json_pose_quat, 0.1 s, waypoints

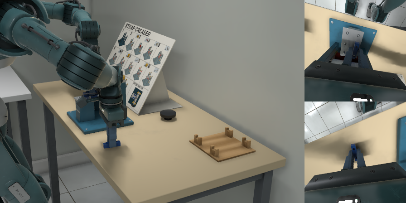R 287 -295 19, 0 1 -100, 13 99 1, 11. L 308 -64 109, -2 1 -100, 0 100 1, 18. Base. Camera -147 -1340 576, 45 82 -35, 88 -48 1
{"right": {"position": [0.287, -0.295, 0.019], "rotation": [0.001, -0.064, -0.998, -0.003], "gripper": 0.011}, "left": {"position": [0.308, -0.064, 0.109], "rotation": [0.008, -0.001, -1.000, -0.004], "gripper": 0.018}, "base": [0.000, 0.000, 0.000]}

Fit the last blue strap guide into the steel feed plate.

{"right": {"position": [0.287, -0.295, 0.068], "rotation": [0.003, -0.064, -0.998, 0.000], "gripper": 0.006}, "left": {"position": [0.294, -0.046, 0.146]}}
